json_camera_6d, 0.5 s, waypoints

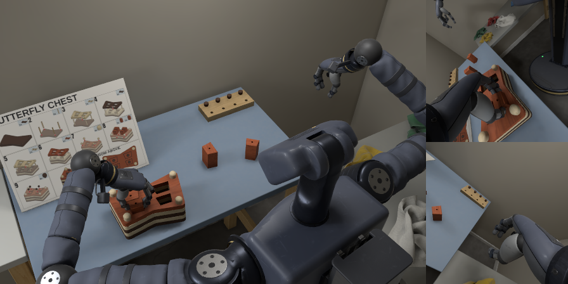R 352 -164 1436, -1 71 71, -50 -62 61, 32, tips 15 23 124, 23 70 126, 6 71 125, -10 40 66, -22 39 60. L -217 176 1304, 0 71 71, -93 26 -26, 35, tips 14 -20 124, 23 -69 126, 6 -71 126, -10 -43 56, -22 -42 51. Base. Camera 1147, 1 -71 -71
{"right": {"position": [0.352, -0.164, 1.436], "rotation": [-0.865, 0.348, -0.360, -0.501, -0.616, 0.608], "gripper": 0.032, "thumb": [0.015, 0.023, 0.124], "index": [0.023, 0.070, 0.126], "middle": [0.006, 0.071, 0.125], "ring": [-0.010, 0.040, 0.066], "little": [-0.022, 0.039, 0.060]}, "left": {"position": [-0.217, 0.176, 1.304], "rotation": [0.369, 0.660, -0.654, -0.929, 0.259, -0.263], "gripper": 0.035, "thumb": [0.014, -0.020, 0.124], "index": [0.023, -0.069, 0.126], "middle": [0.006, -0.071, 0.126], "ring": [-0.010, -0.043, 0.056], "little": [-0.022, -0.042, 0.051]}, "base": [0.000, 0.000, 0.000]}

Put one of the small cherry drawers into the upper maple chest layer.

{"right": {"position": [0.353, -0.164, 1.436], "rotation": [-0.866, 0.348, -0.360, -0.501, -0.616, 0.608], "gripper": 0.032, "thumb": [0.015, 0.023, 0.124], "index": [0.023, 0.071, 0.126], "middle": [0.006, 0.071, 0.125], "ring": [-0.010, 0.040, 0.066], "little": [-0.021, 0.039, 0.059]}, "left": {"position": [-0.217, 0.179, 1.307], "rotation": [0.369, 0.661, -0.654, -0.930, 0.258, -0.263], "gripper": 0.033, "thumb": [0.014, -0.020, 0.124], "index": [0.023, -0.070, 0.125], "middle": [0.006, -0.072, 0.126], "ring": [-0.011, -0.042, 0.056], "little": [-0.022, -0.042, 0.051]}, "base": [0.000, 0.000, 0.000]}
